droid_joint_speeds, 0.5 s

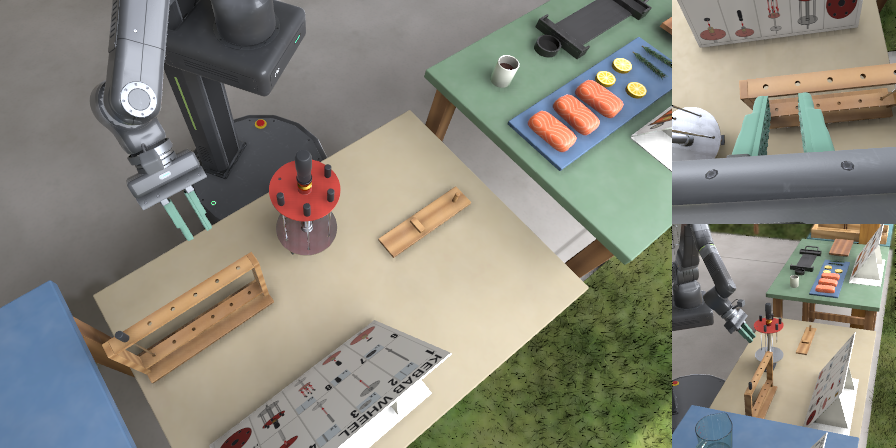R joints 76 41 81 50 36 102, 266 -576 305, 56 -37 -74, -56 -83 -1, 24. Torso joints 527. Base. Camera 587 -812 1000, -13 43 -89, 93 36 3

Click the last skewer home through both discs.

[0.12, 0.35, -0.55, -0.25, 0.01, 0.42, 0.79, 0.000, 0.000, 0.000, 0.000]
